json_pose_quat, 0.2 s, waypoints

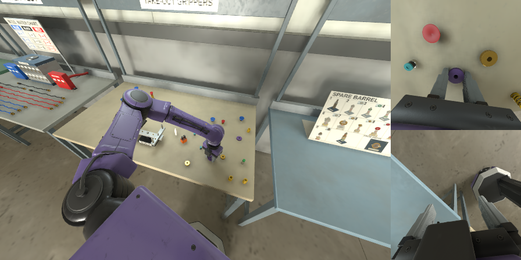R 351 -430 221, 0 0 -100, -97 25 0, 94. L 474 183 13, 0 0 -100, -14 -99 0, 33. Base. Head 34 48. Camera 115 44 669, 55 37 -75, 56 -83 0
{"right": {"position": [0.351, -0.430, 0.221], "rotation": [0.001, -0.614, 0.789, -0.002], "gripper": 0.094}, "left": {"position": [0.474, 0.183, 0.013], "rotation": [0.000, 0.998, -0.069, -0.002], "gripper": 0.033}, "base": [0.000, 0.000, 0.000], "head": [0.597, 0.844]}

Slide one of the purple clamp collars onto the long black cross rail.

{"left": {"gripper": 0.000}}
